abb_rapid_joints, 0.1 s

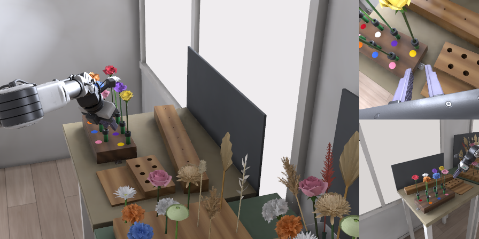R joints 51 113 -93 130 86 -43 35, 668 194 165, 35 45 -82, 79 -61 0, 24. Torso joints 663. Camera 679 -1294 927, 13 88 -45, 99 -14 1
MoveAbsJ [50.9,113.1,-92.9,130.3,86.3,-42.9,35.0], vmax, fine, tool0;
g_MoveTo 24.0;
Set_torso [663.4];

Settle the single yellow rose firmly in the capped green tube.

MoveAbsJ [50.6,110.2,-88.5,127.2,97.3,-56.1,24.4], vmax, fine, tool0;
